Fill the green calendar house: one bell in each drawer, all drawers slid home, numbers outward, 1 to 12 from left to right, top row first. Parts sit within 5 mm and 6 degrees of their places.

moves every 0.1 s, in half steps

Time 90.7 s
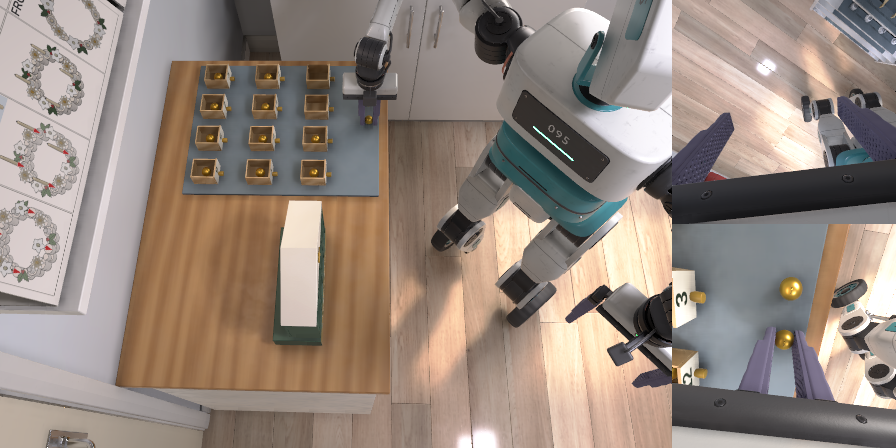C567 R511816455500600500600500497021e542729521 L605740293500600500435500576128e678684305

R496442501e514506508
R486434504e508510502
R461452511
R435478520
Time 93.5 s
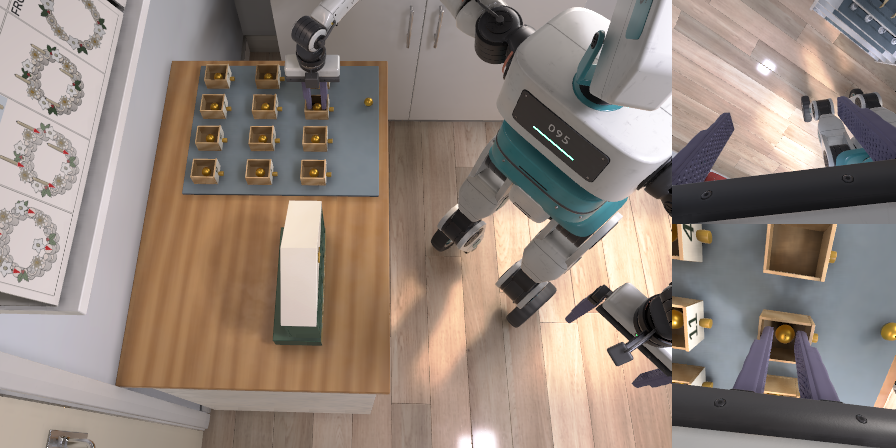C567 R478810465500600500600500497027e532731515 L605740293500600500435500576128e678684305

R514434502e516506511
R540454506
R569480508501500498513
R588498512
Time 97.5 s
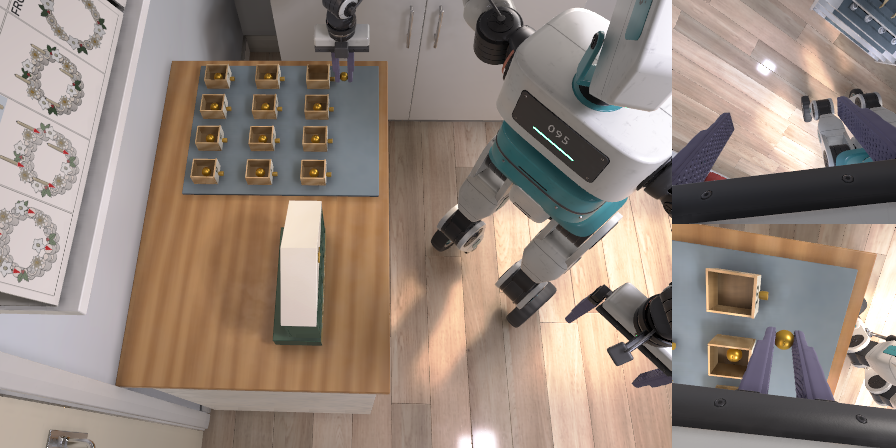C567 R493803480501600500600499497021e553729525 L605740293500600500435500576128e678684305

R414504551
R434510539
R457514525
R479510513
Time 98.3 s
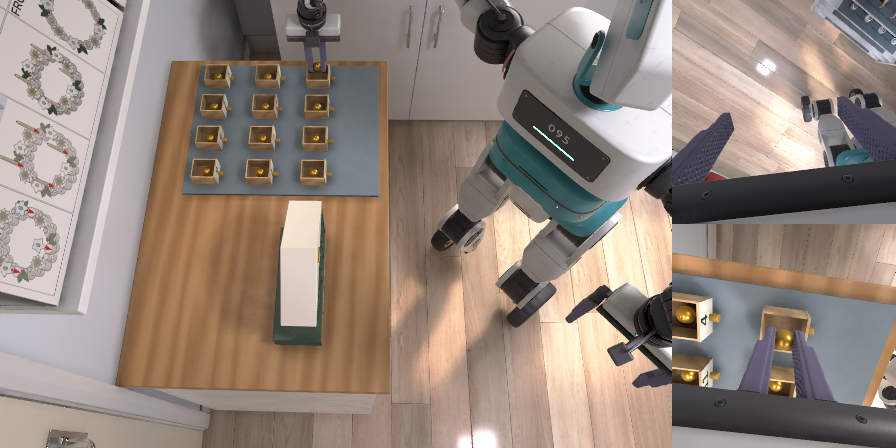C567 R478805489500600500600500497021e545729522 L605740293500600500435500576128e678684305

R500532500
R500540500
R500540500
R500534500
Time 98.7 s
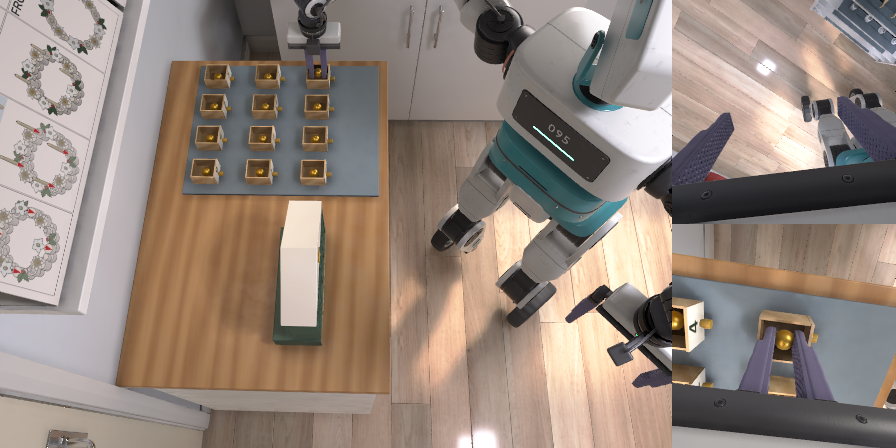C567 R478813489500600500600500497021e544729522 L605740293500600500435500576128e678684305

R500526500499500502510
R500514500499500502506
hold
hold
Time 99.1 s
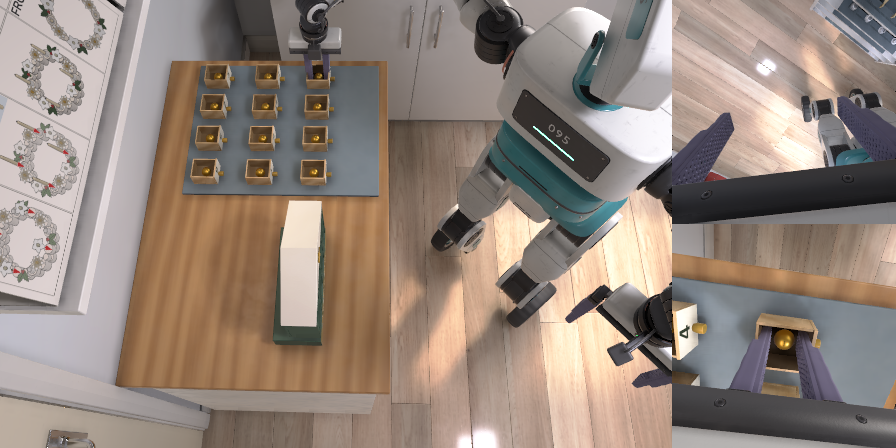C567 R478817489500600500600500497028e543729521 L605740293500600500435500576128e678684305

hold
hold
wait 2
R500480500e502504501
R501456498e509508505
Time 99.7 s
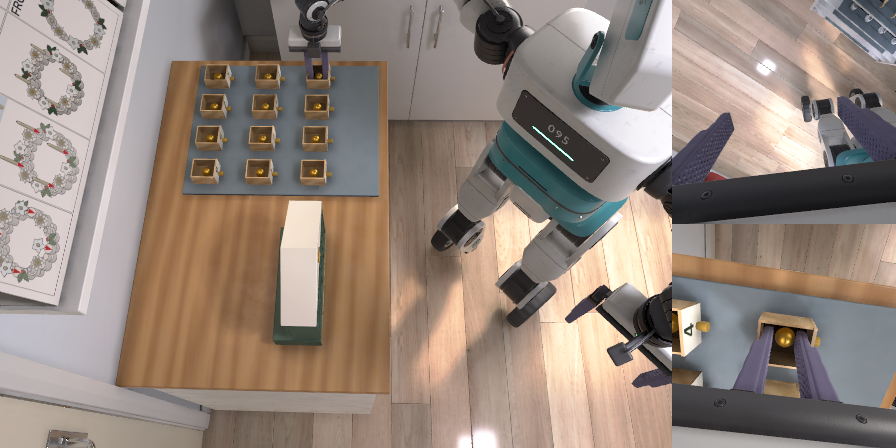C567 R478815489499600500600501497027e544729522 L605740293500600500435500576128e678684305

R500438494
R496434486500498500500
R496454480502488501500
R492480470505476504509
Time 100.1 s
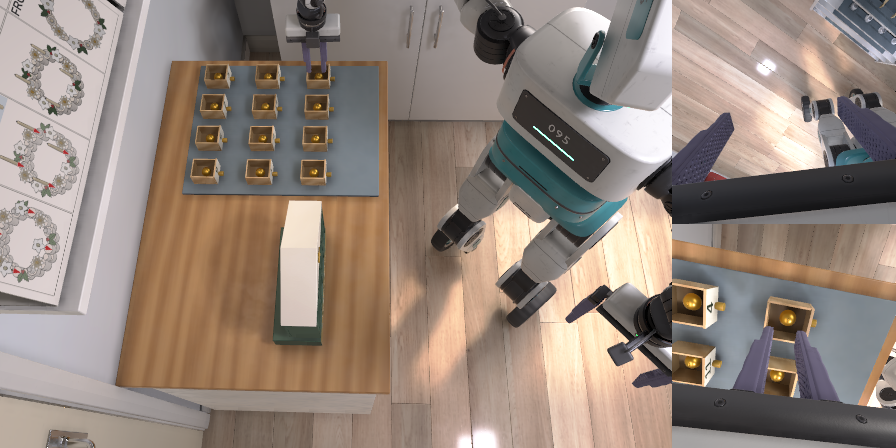C567 R477802486498600501600502503027e544730522 L605740293500600500435500576128e678684305

R489494459507470504500
R486498448507466504500
R486500443507464506500
R486502443508464507500
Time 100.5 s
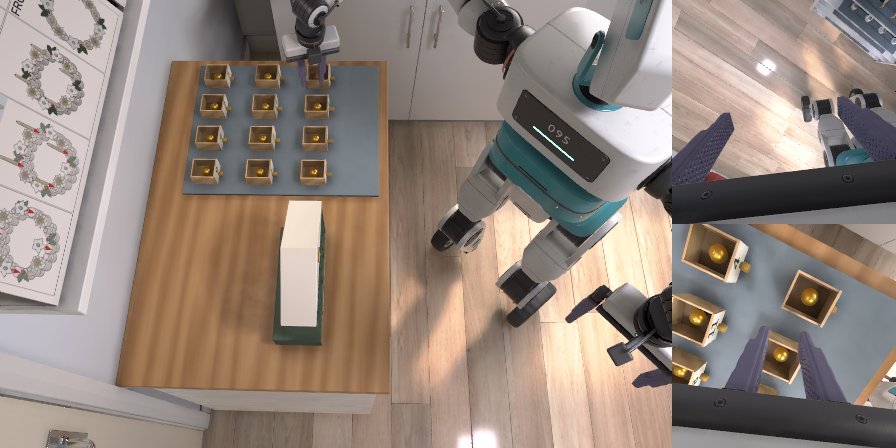C567 R474801475493600505595505530036e538730519 L605740293500600500435500576128e678684305

R484500443508464509500
R484500441506464508500
R486500442507466506500
R486500442507464506500
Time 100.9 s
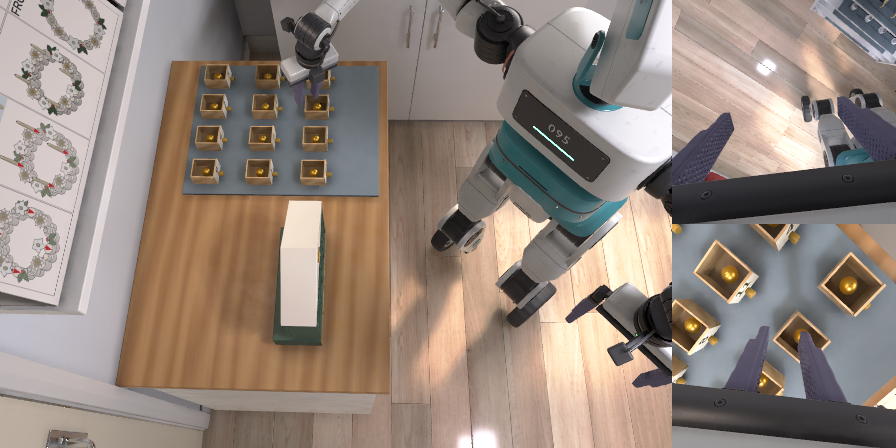C567 R471801462486599508583507555036e530731514 L605740293500600500435500576128e678684305

R484500443507464506500
R484500441507464506500
R484500441507464506500
R484498441506464508500
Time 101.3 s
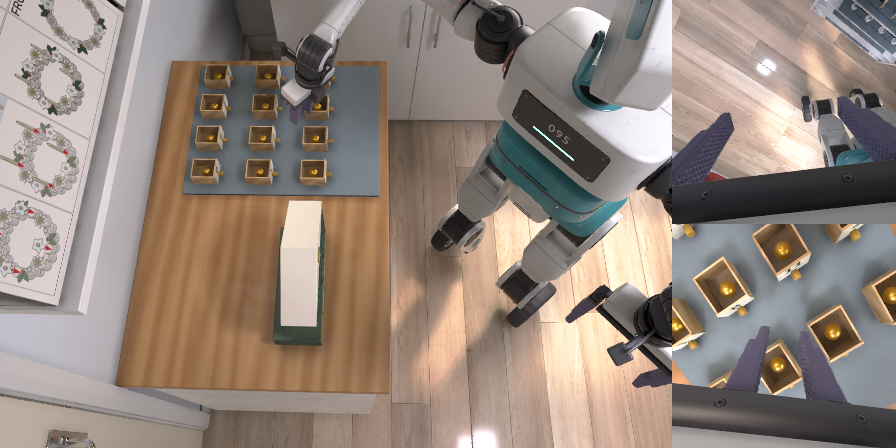C567 R468801450480598509567507574036e522733507 L605740293500600500435500576128e678684305

R484498441506466508500
R484500441507466506500
R484500441507464506500
R484498441506464508500
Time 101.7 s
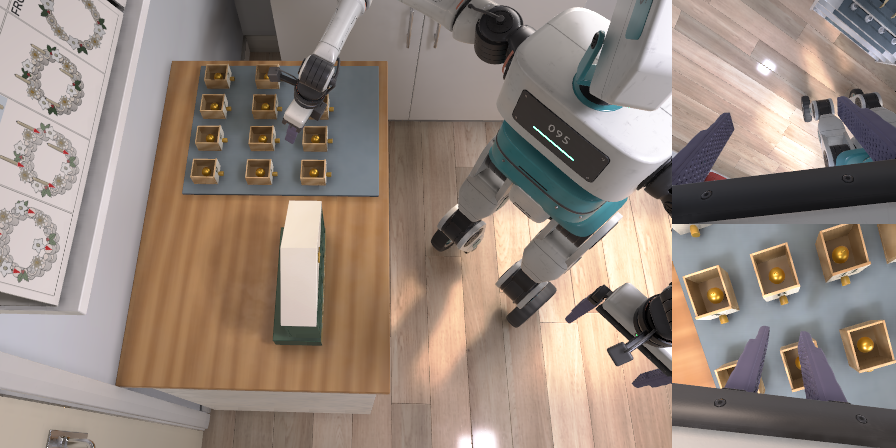C567 R464801435472596507541506591036e516735500 L605740293500600500435500576128e678684305

R486498442506464508500
R487500446507464506500
R488500457507466506500e484498478
R489502466506466508500
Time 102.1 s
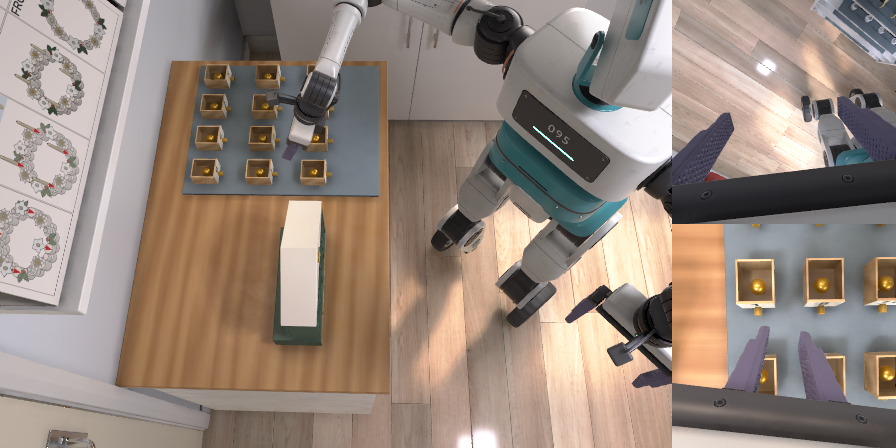C567 R461801425466594504518502598036e511736493 L605740293500600500435500576128e678684305

R488504463505472506500
R489510461505480504500
R485518466
R484524476
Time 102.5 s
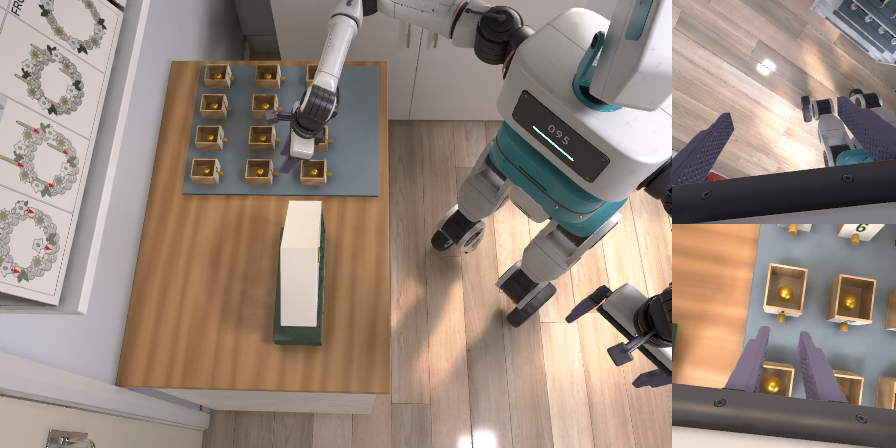C567 R458804417463593502503499600036e508737488 L605740292500600500435500576128e678684305

R491518489
hold
hold
hold
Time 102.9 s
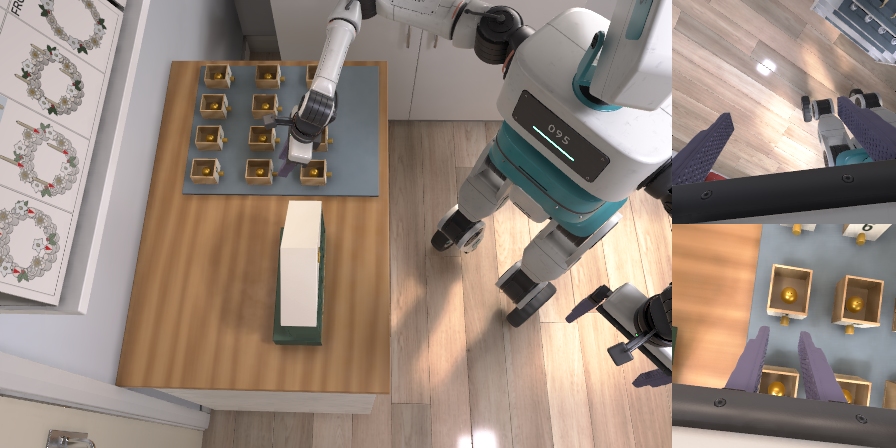C567 R457806416463593502503500600036e507738486 L605740293500600500435500576128e678684305

R494514500
R487530500
R484538499500498500500
R484540499
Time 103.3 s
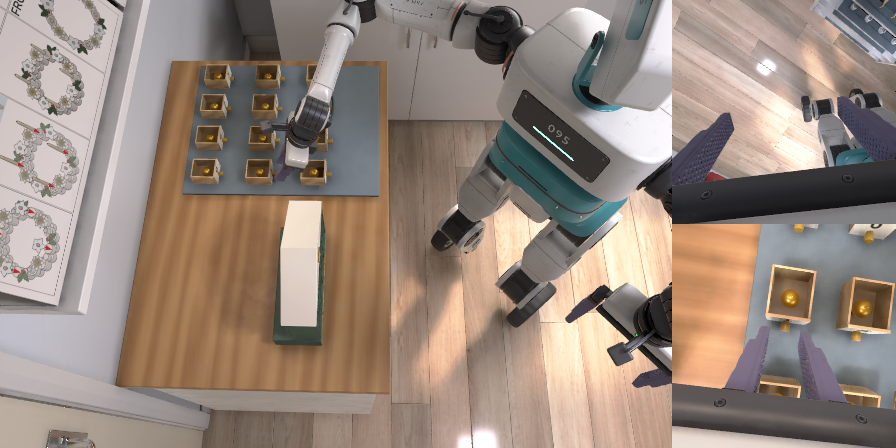C567 R455812416463593501502500600036e507739485 L605740293500600500435500576128e678684305

R485536500
R489528501
R494514500
hold
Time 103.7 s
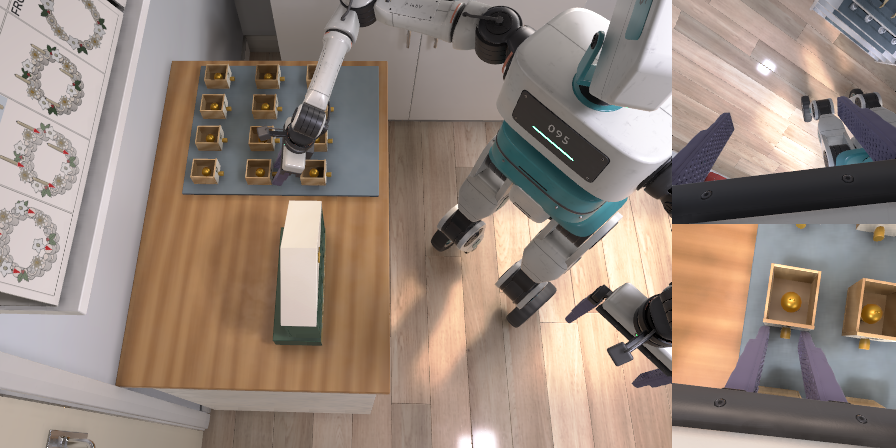C567 R453817416463593501502500600036e506741484 L605740293500600500435500576128e678684305

R500500500
R500500500500500500464
hold
hold
hold
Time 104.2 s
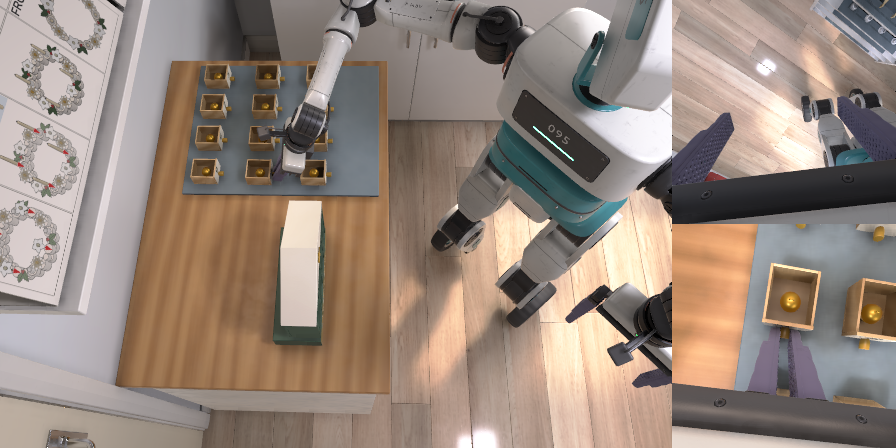C567 R453817416463593501502500600011e506741484 L605740293500600500435500576128e678684305

hold
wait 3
R500482500
R500460500
R507438498
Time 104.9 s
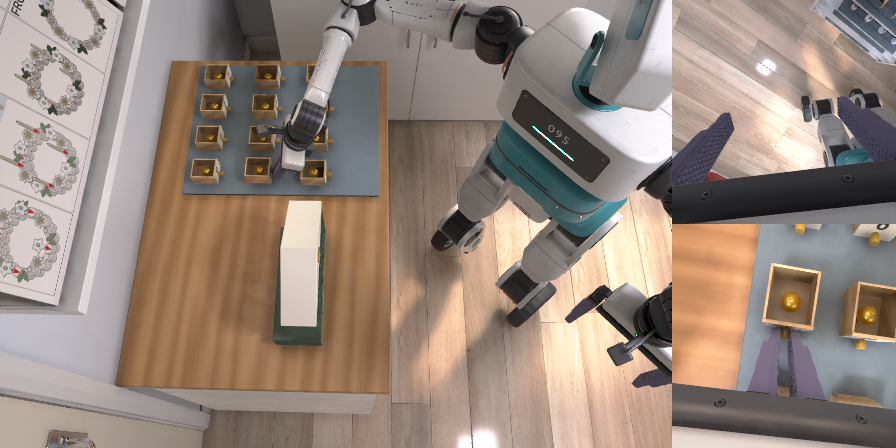C567 R453813416463593501502500600011e506740484 L605740293500600500435500576128e678684305

R518426495
R543438488500500500500
R569460479
R583476473500498500500
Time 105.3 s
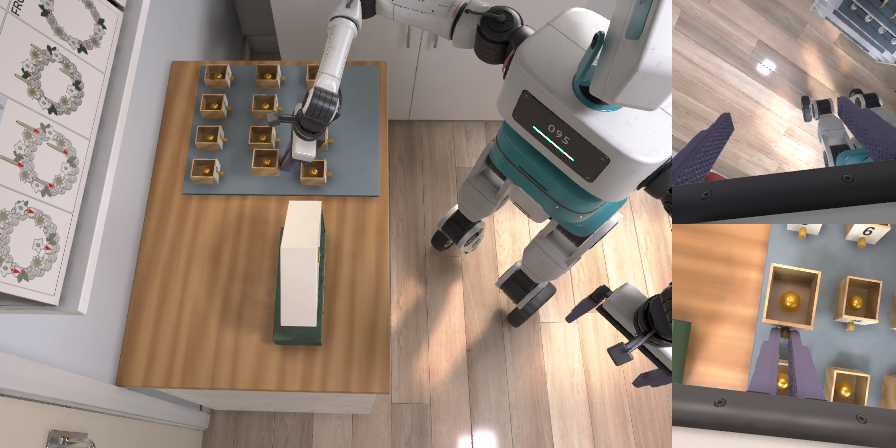C567 R462800413462593501502500600011e507737485 L605740293500600500435500576128e678684305

R590484471e495492490
R591486467501498498500e490494478
R591488463e485496468
R586488457501498498500
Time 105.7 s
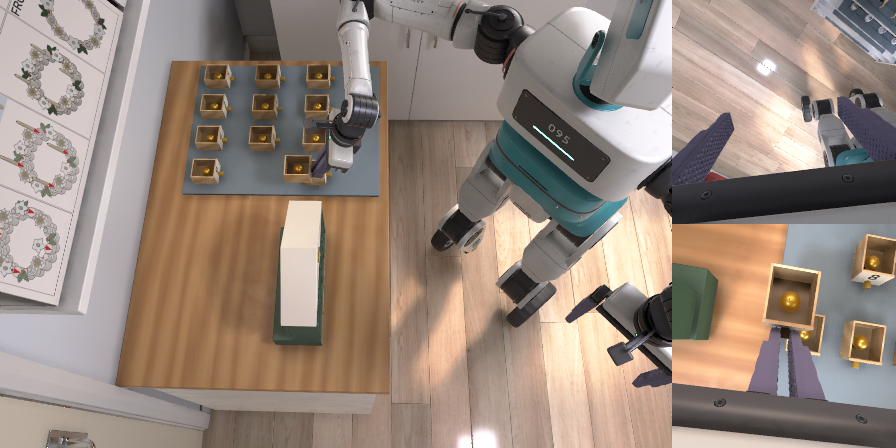C567 R479797407462593500500500600011e505736481 L605740293500600500435500576128e678684305

R580484449
R575484439
R569484431500498500500
R560484424500496500500
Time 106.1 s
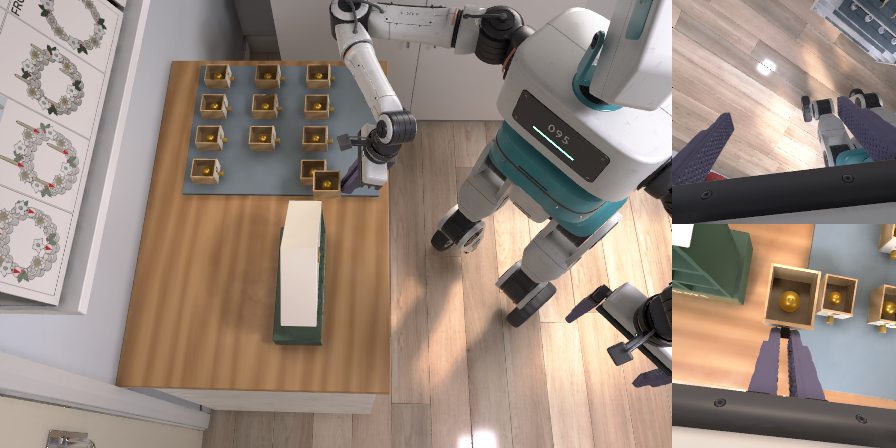C567 R499793393462593500499500600011e500736464 L605740293500600500435500576128e678684305

R551484419e491474399 Le502500501
R540484414501498498500e498456401
R530484409e505454406
R522486406498496499500
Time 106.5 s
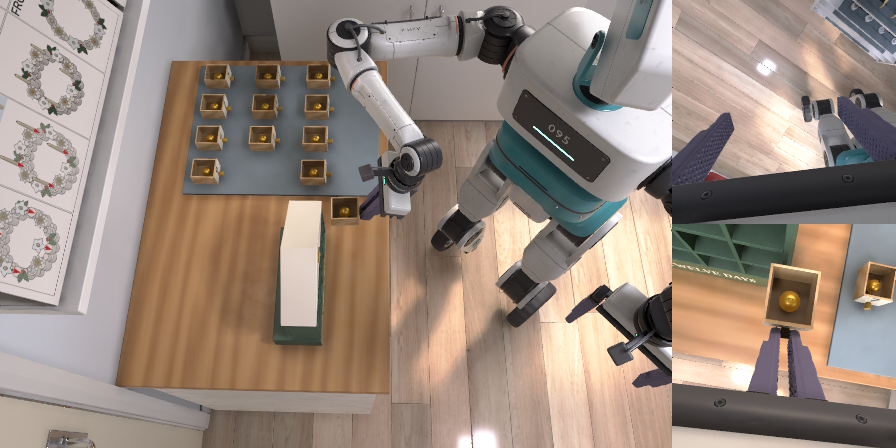C567 R508789374463593500498499600011e499729441 L605740293500600500435500576128e678683305

R514486404
R508486402
R506484404
R504486403498496501500
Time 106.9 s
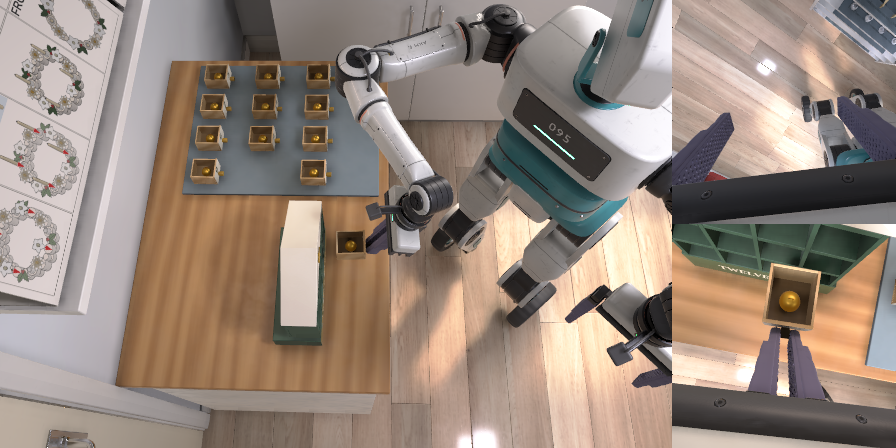C567 R510787356463593500497499600011e505726422 L605740293500600500435500576128e679683304

R504486403
R504486403
R502484402498496501500
R492486408
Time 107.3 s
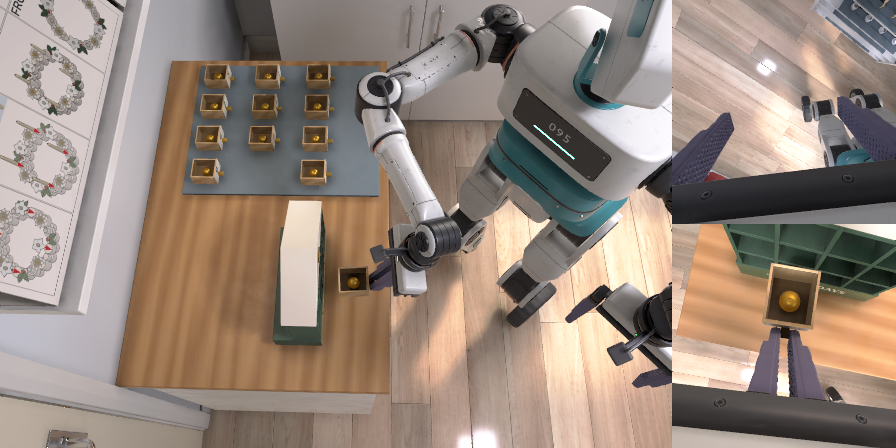C567 R512783332463593499495499600011e515724404 L605740293500600500435500576128e679683304

R483488418
R474492446
R470496474
R478498491
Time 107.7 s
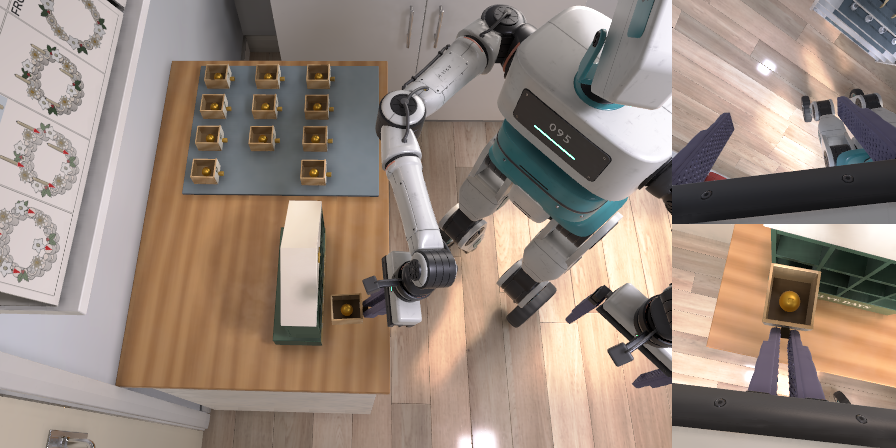C567 R507781319463593498494500600011e523723395 L605740292500600500435500576128e679683304

R492500498500498500500
hold
R499500502
R498500501
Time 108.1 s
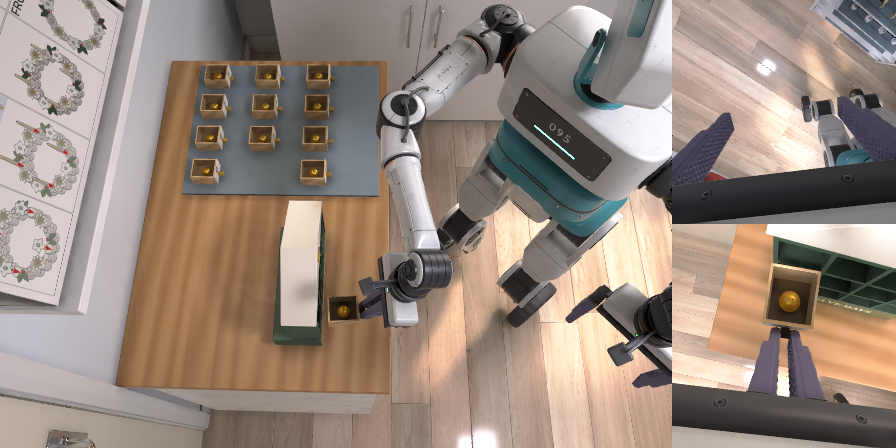C567 R506781319463593498493500600011e523723395 L605740293500600500435500576128e679683304

R491500502
R485500502
R482500503
R484500504
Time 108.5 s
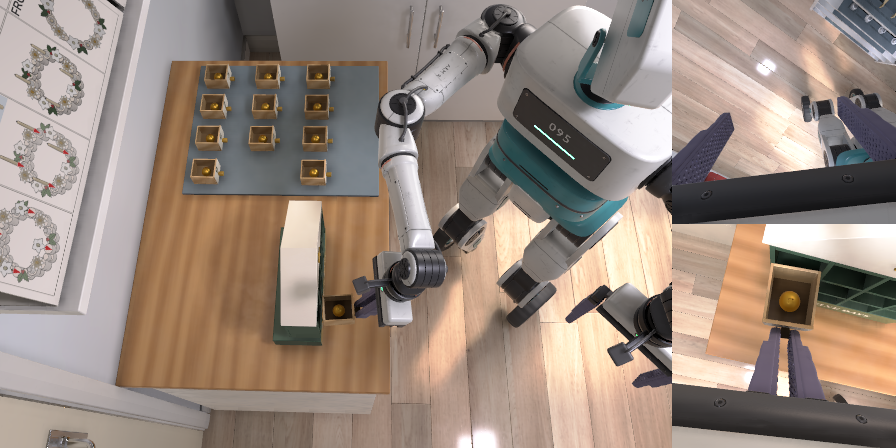C567 R504781319463593498493500600011e523724396 L605740293500600500435500576128e679683304

R486500506
R484500506
R481500501500506500500
R477500493500510500500
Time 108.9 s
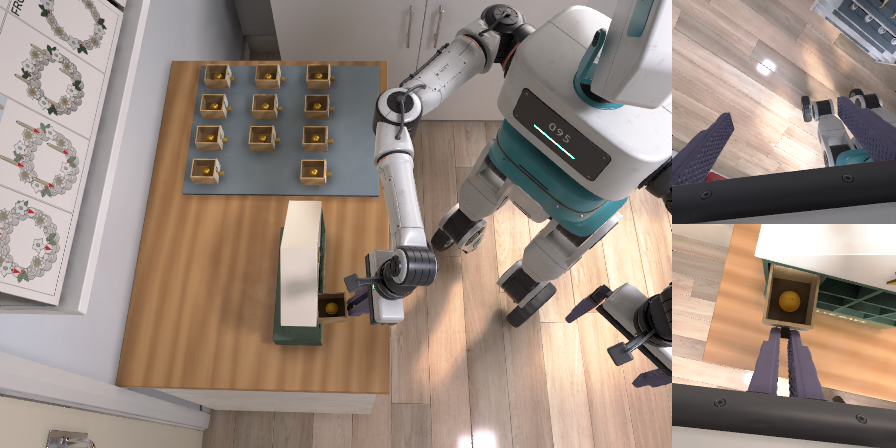C567 R500781320463593498495500600011e522724396 L605740293500600500435500576128e679683304

R469502493499512502500
R462502493499510502500
R455500497
R454500499
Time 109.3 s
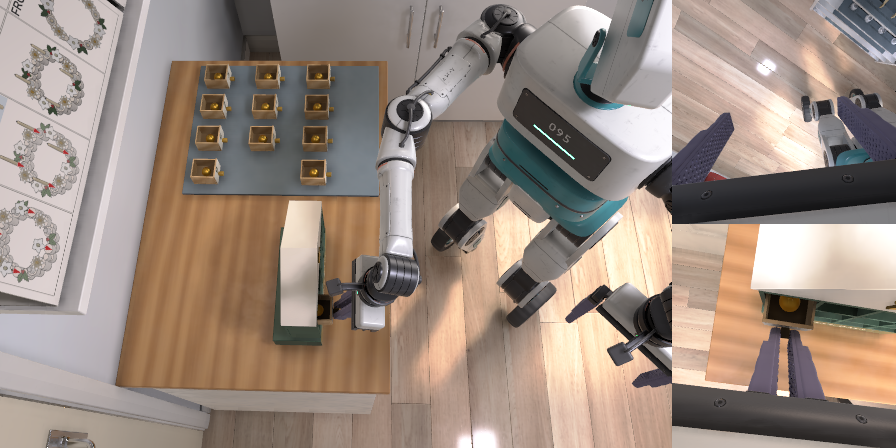C567 R492782319463593501502499600011e526724392 L605740293500600500435500576128e679683304

R465500500
R477500499500500500511
R487500500
hold
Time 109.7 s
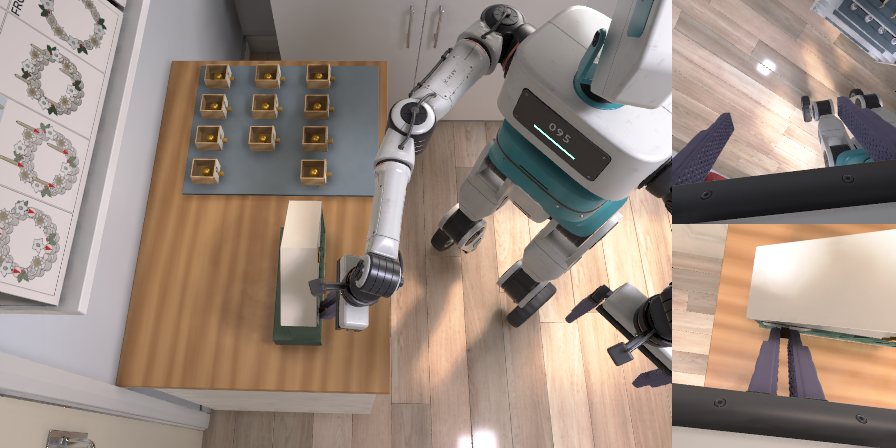C567 R486782319463593501502499600011e528724391 L605740293500600500435500576128e679683304

hold
hold
hold
hold
hold
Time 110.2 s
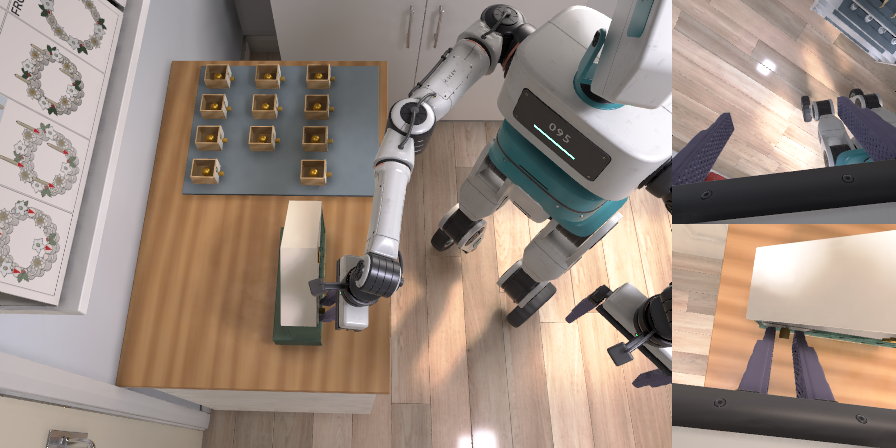C567 R486782319463593501502499600022e527724391 L605740293500600500435500576128e679683304

R521500500
R541500502
R550502515
R547504537
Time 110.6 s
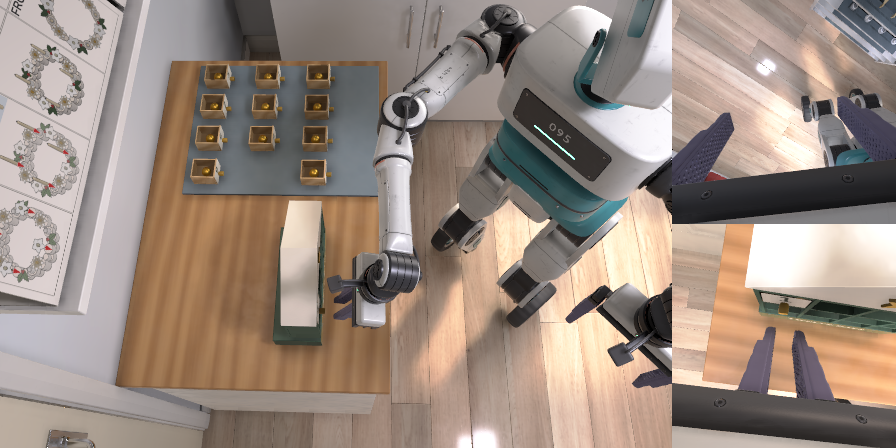C567 R495782321462593501501500600022e524724394 L605740292500600500435500576128e679683304

R525508570
R503510593500502500514
R496512605
R494514609
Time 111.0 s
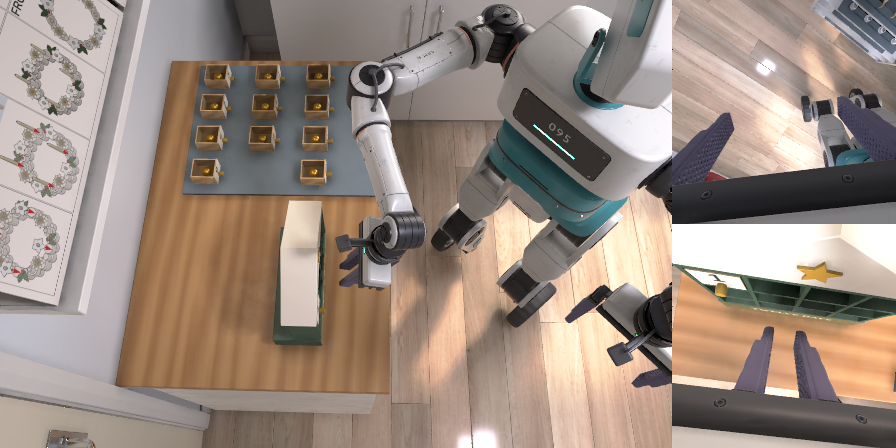C567 R496784338461592500502501600026e510724412 L605740293500600500435500576128e679683304

R492514608
R492514608
R489514607
R484512608
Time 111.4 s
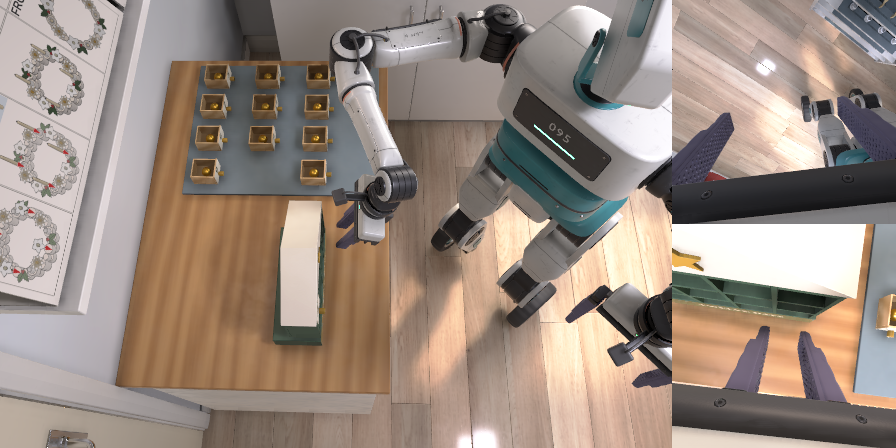C567 R494787365462592500502501600036e501726434 L605740293500600500435500576128e679683304

R478512606
R475514605
R467514603
R462512599
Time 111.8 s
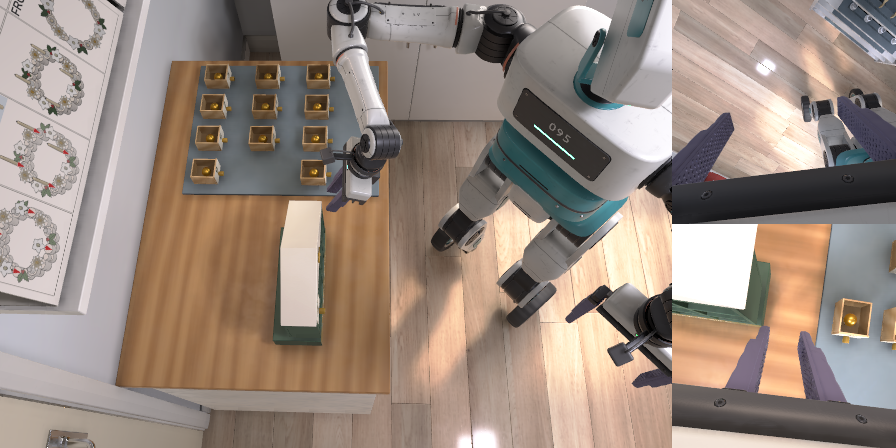C567 R487790388462593500502500600036e499728458 L605740293500600500435500576128e679683304

R458512598
R453514594
R445514592
R442512589
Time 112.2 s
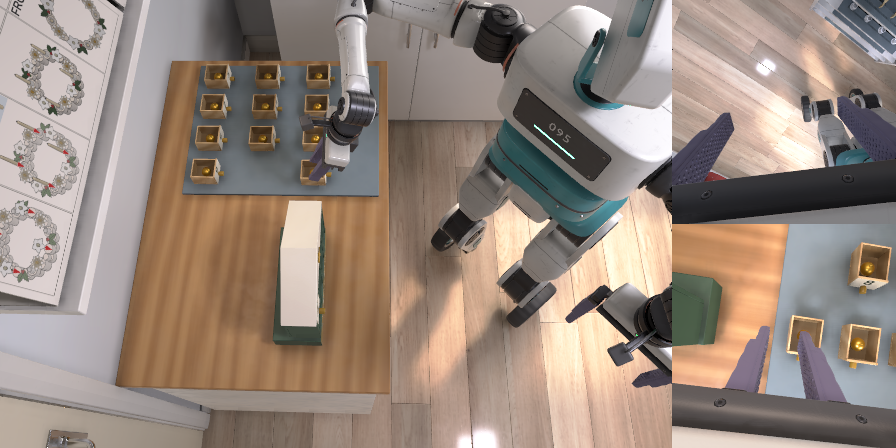C567 R476793409463593501502500600036e504730481 L605740293500600500435500576128e679683304

R437510585
R432512582
R430512579
R429512577
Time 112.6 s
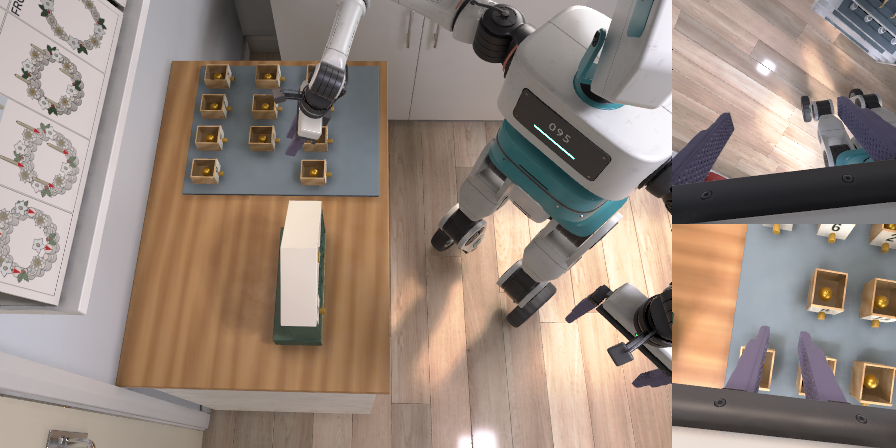C567 R461795427463593501502500600036e512732495 L605740293500600500435500576128e679683304

R429510577
R430512579
R430512579499502502500
R428512579
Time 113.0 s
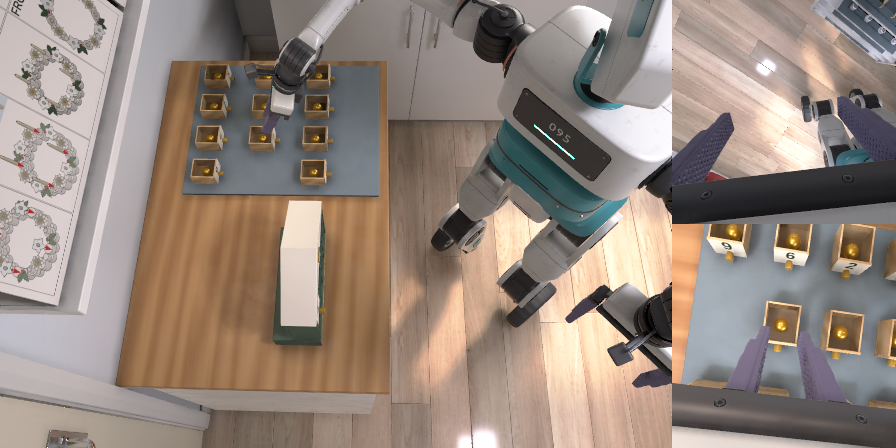C567 R446798444463593501503500600036e517732502 L605740293500600500435500576128e679683304

R428510579
R428510579
R431516575
R434522566
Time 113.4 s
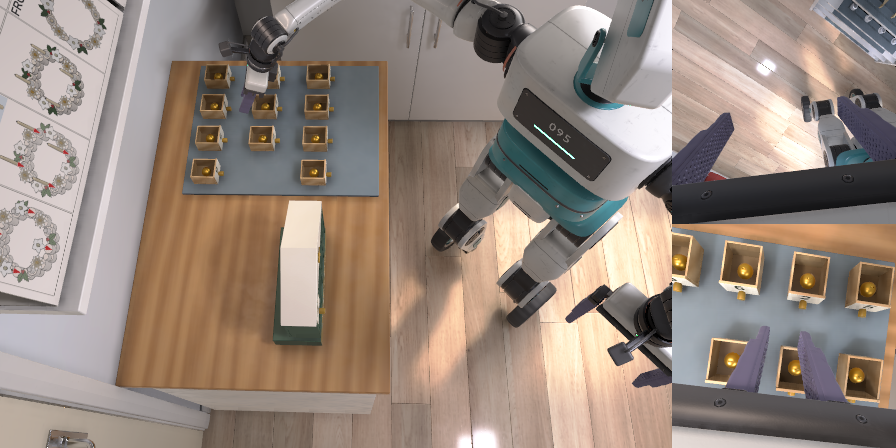C567 R430801461463593501503500600036e518733502 L605740293500600500435500576128e679683304

R451526544
R470526522
R486516506
R496506501
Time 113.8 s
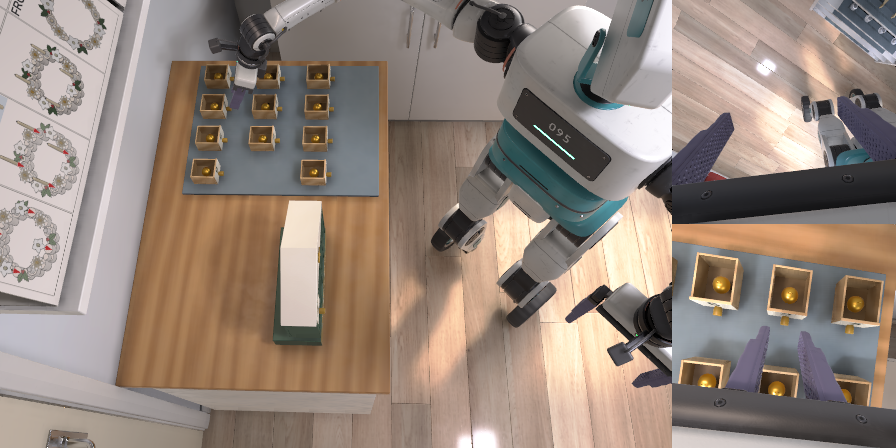C567 R424805466462593501503500600036e516734500 L605740293500600500435500576128e679683304

hold
hold
R494514498
R488530498500502500500
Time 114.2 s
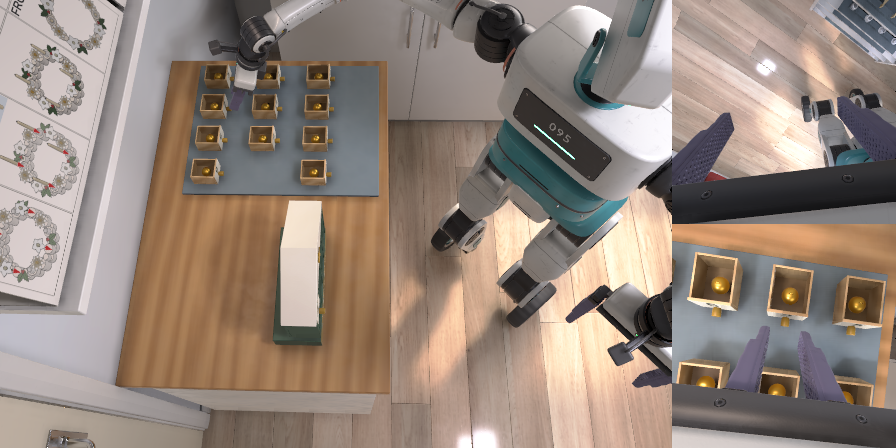C567 R423808466462593501503500600036e515734499 L605740293500600500435500576128e679683304

R484540499e485502481
R485542502e483502480
R485534500
R489526501
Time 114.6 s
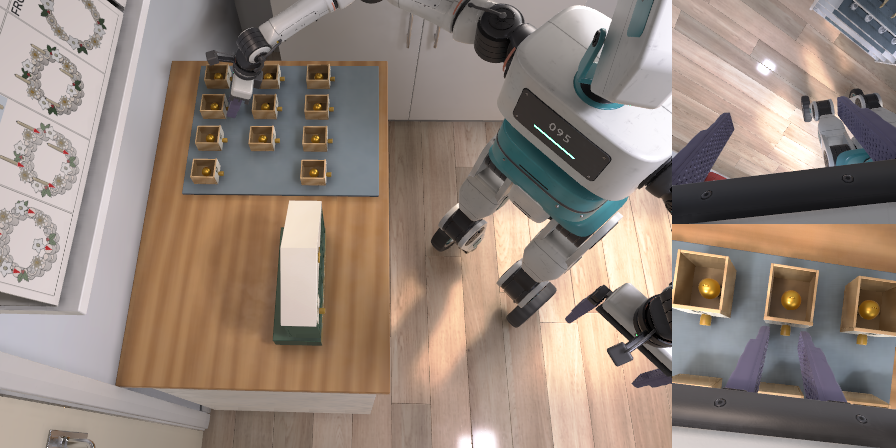C567 R420816466462593501504500600036e512735495 L605740293500600500435500576128e679683304

R494516500
hold
hold
R502498501500500500464
hold
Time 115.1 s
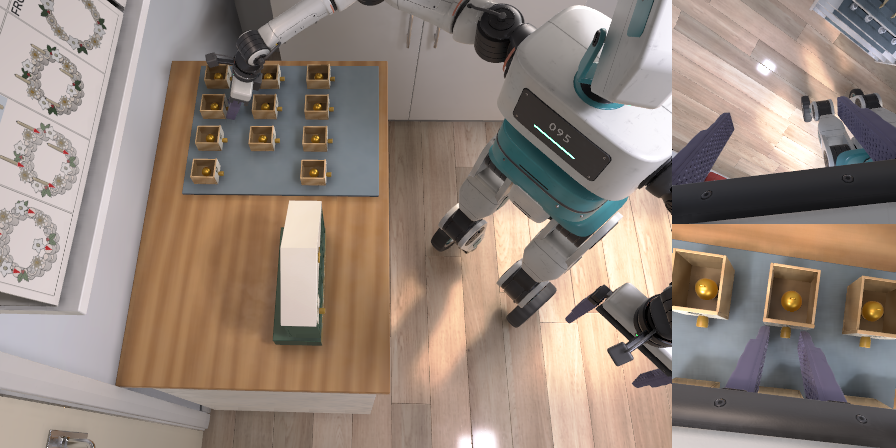C567 R419817466462593501504500600036e512736494 L605740293500600500435500576128e679683304

R500500500
hold
hold
hold
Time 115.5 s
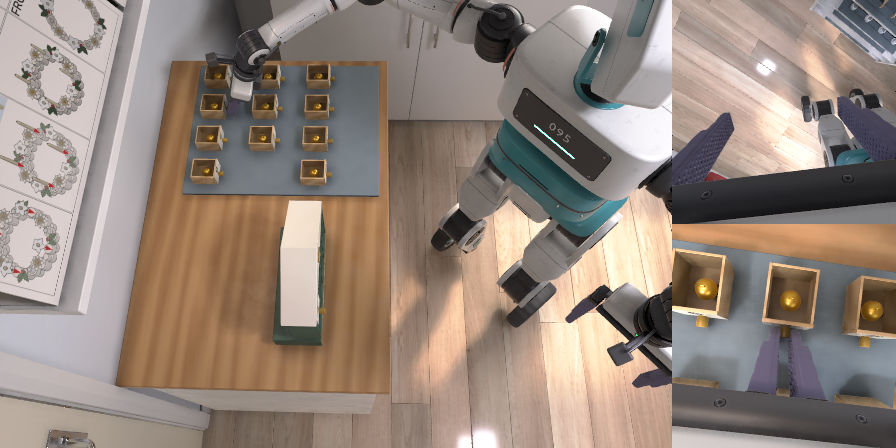C567 R419817466462593501504500600011e512736494 L605740293500600500435500576128e679683304

hold
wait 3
R500480500
R501458498
R508436494
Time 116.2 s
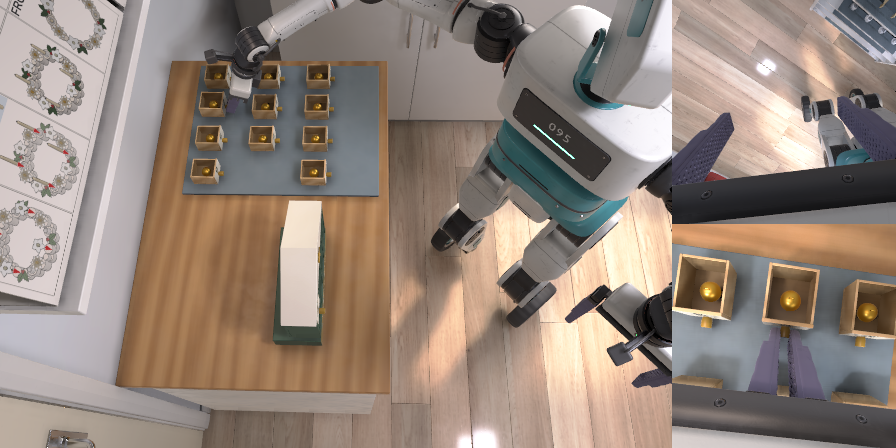C567 R420813466462593501504500600011e512735495 L605740293500600500435500576128e679683304

R519426487
R539440468
R559464451501498498500
R572480440
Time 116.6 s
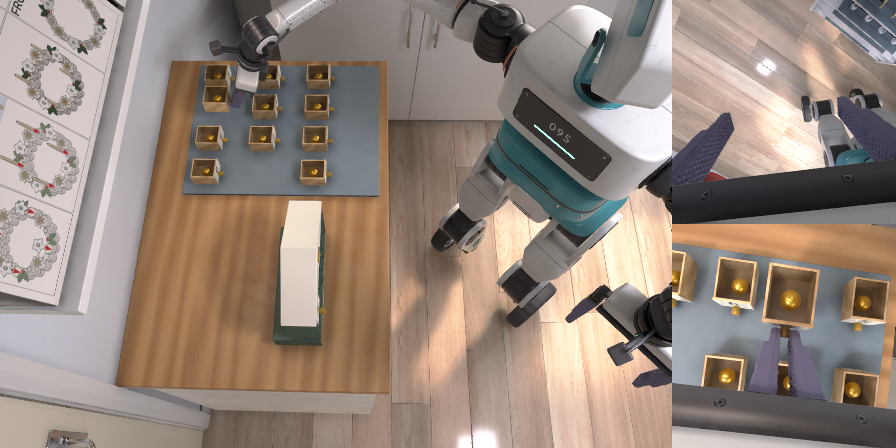C567 R428800459462593501503500600011e516732500 L605740293500600500435500576128e679683304

R578486436
R578490436500498500500
R578492436
R580492436499498498500
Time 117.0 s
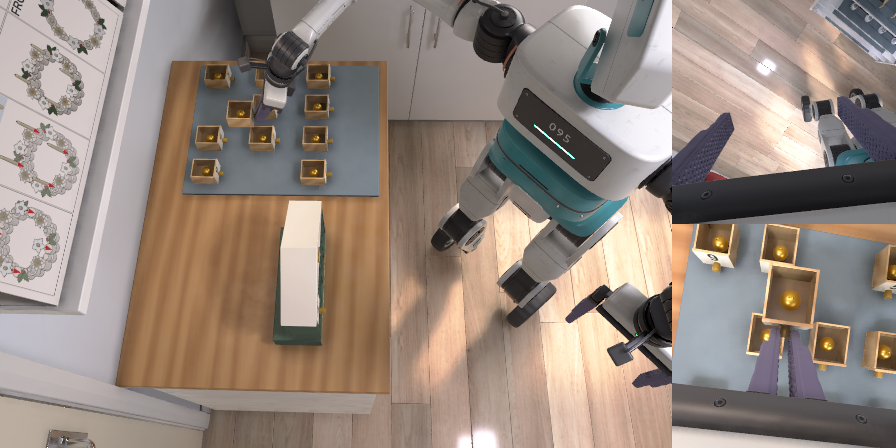C567 R445797445461592501502499600011e518732503 L605740293500600500435500576128e679683304

R580490434499498498500
R580490434
R580490436501498498500
R578490436
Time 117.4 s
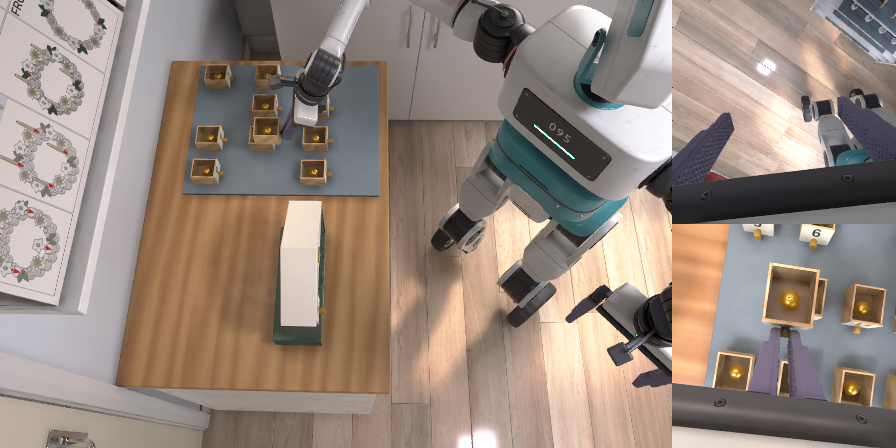C567 R462795431462592501501500600011e516732500 L605740293500600500435500576128e679683304

R578490434499498498500e476492468 Le498500499
R578490434e472490460
R578490436500498500500e469492451
R578490434501496498500e465492442
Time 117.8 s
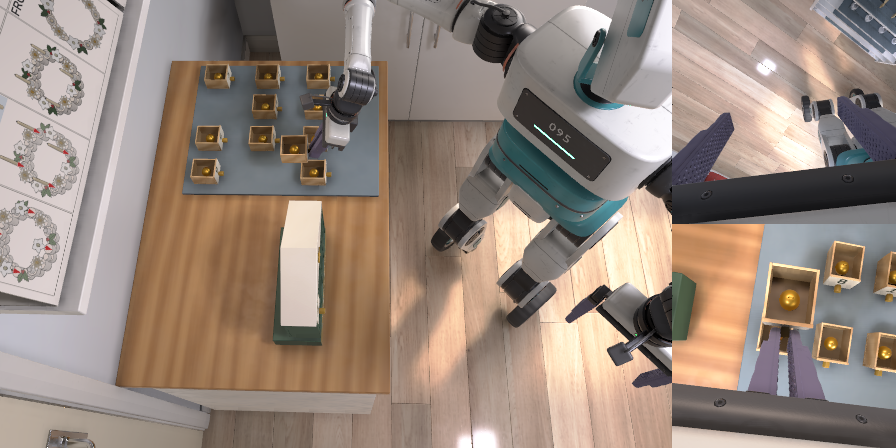C567 R478792418462592500500500600011e510731492 L605740293500600500435500576128e679683304

R575488433e464492431
R569490429e464490418
R567490424500498500500
R560488418500496500500
